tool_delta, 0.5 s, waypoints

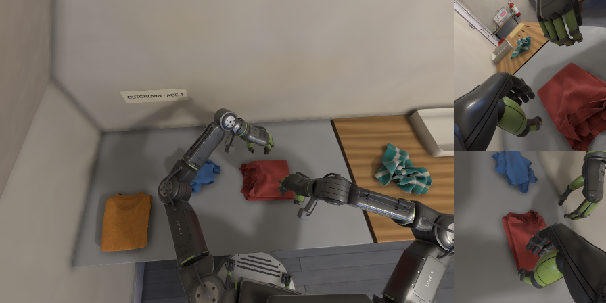R 231 771 222, 11 99 -11, -66 16 73, 37, tips 15 21 124, 21 73 126, 4 73 125, -13 73 122, -28 75 109. L 132 773 409, 17 98 -1, -98 17 11, 37, tips 15 -21 124, 21 -73 125, 4 -73 125, -12 -73 121, -28 -75 109. Base. Camera 920, 0 89 46, 100 0 0

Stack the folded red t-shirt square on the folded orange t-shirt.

R481476504498502506501t500499500i500500500m500501500r500500500l500500500 L497492501497500500501t500500500i500500500m500500501r500500500l500500500
